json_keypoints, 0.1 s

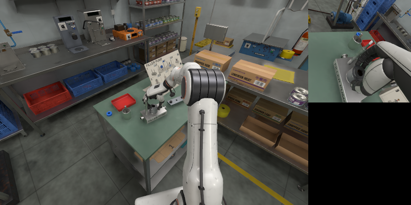R 686 -8 86, 0 2 -100, 42 91 2, 49, tips 22 31 176, 34 101 178, 8 102 178, -14 57 87, -30 57 78. Base. Head -13 42. Camera 24 138 743, 72 -16 -67, -22 -98 0
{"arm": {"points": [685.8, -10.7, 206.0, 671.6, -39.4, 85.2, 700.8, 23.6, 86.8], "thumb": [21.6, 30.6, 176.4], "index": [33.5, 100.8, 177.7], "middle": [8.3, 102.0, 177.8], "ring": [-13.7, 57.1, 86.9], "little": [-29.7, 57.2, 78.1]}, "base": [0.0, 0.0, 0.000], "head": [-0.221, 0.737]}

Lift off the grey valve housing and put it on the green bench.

{"arm": {"points": [686.0, -11.2, 206.2, 674.7, -33.3, 85.6, 697.9, 16.4, 86.8], "thumb": [23.5, 56.6, 170.4], "index": [31.9, 87.7, 174.9], "middle": [8.0, 87.4, 173.8], "ring": [-13.8, 58.1, 84.2], "little": [-29.8, 57.8, 76.2]}, "base": [-0.2, 0.0, 0.000], "head": [-0.223, 0.736]}
